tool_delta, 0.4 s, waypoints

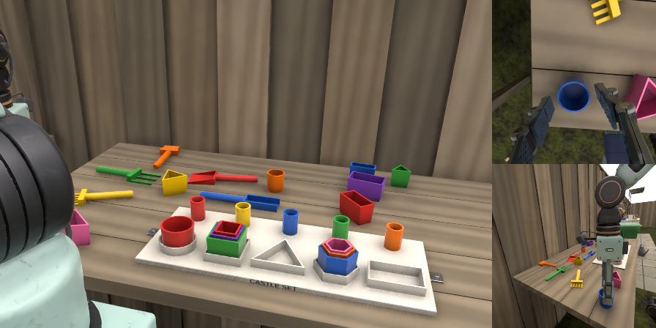R -427 381 706, 0 100 0, 100 0 8, 66. Base. Camera 1202, 0 39 92, 100 -1 0

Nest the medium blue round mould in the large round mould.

R500500500500500500479
